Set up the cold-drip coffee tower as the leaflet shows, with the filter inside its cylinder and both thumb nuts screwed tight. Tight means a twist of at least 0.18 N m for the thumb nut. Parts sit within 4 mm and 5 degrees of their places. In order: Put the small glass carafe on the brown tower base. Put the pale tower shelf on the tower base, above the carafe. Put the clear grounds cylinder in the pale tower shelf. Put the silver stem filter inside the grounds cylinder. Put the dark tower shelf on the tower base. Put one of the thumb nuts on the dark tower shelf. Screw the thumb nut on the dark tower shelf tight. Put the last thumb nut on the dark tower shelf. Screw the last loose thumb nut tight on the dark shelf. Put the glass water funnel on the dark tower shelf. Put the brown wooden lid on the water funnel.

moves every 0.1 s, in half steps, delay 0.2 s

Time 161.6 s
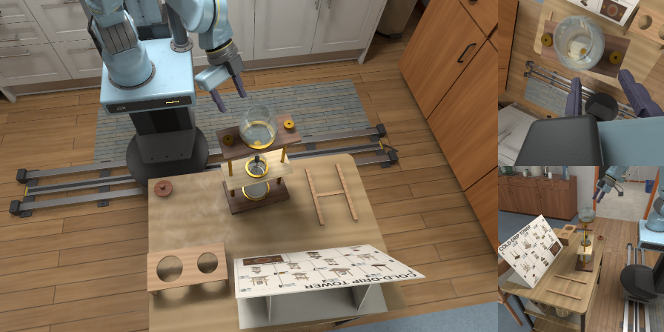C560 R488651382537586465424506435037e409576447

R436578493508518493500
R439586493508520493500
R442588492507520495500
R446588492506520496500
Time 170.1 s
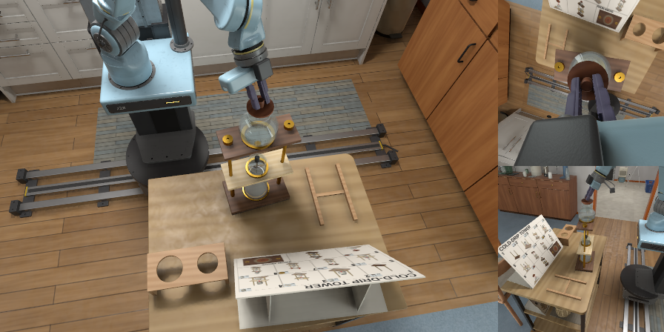C560 R505642372528588463420500440016e433584447

R498518499
R502518501
R500514500
R500506500
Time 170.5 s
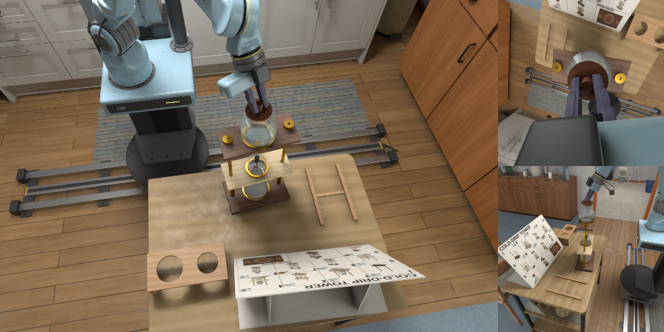C560 R505646371529588463420501440016e433584446

hold
R500502500500500500500
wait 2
R500502500500500500515
R500502500500500500514
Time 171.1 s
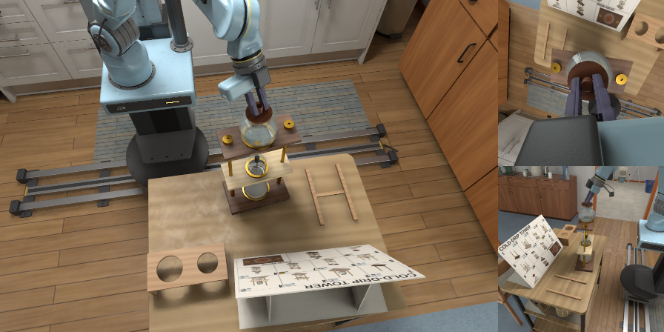C560 R505647371529588463420501440016e433584446

hold
hold
hold
hold
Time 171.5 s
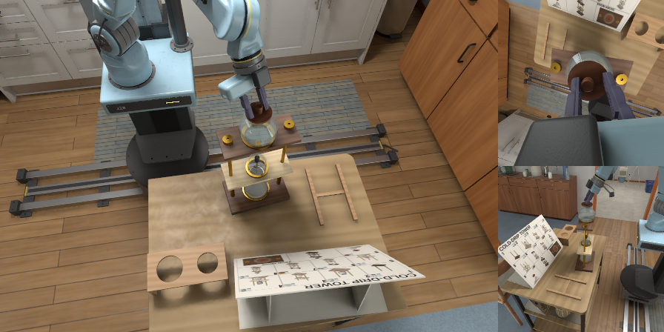C560 R505647371529588463420501440030e433584446

R499488506
R495472515
R482454531
R470444543500500500540
R458440553500500500540
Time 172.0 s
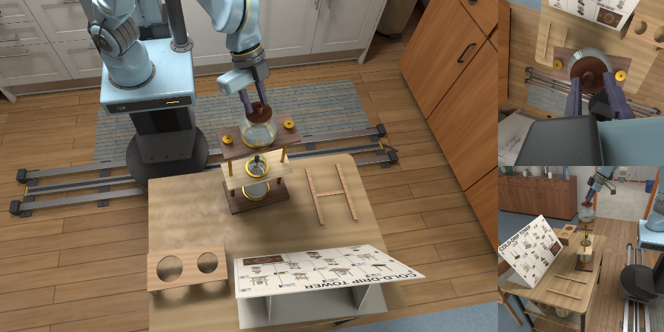C560 R502640376529588463420501440030e430582449

R452446557500500500539
R461460548
R475474532
R489490517
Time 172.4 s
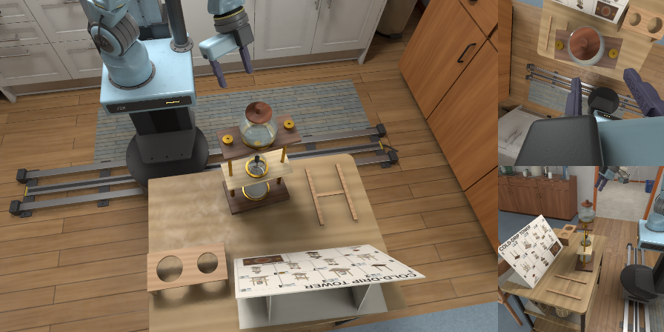C560 R493629387529588463420501440072e417576458

hold
hold
hold
hold
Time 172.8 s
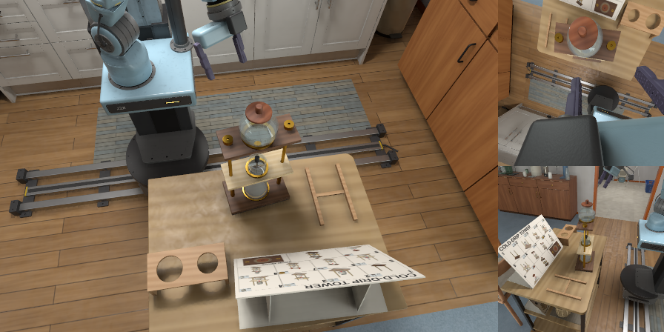C560 R493628389529588463420501440072e415575459

hold
hold
hold
hold
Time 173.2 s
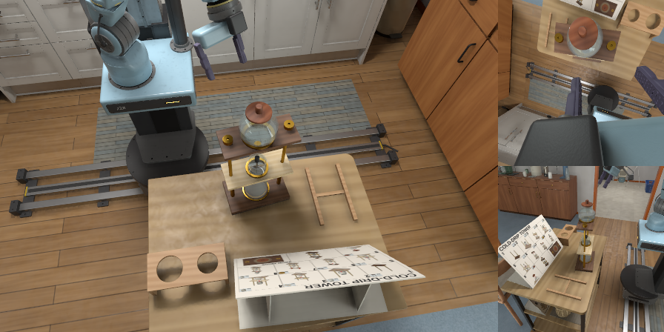C560 R493628389529588463420501440072e415575459

hold
hold
hold
hold
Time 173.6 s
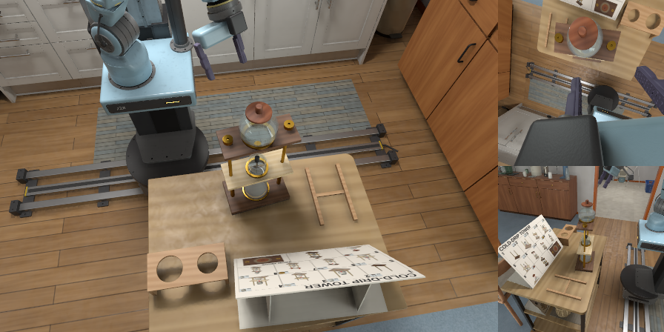C560 R493628389529588463420501440072e415575459

done
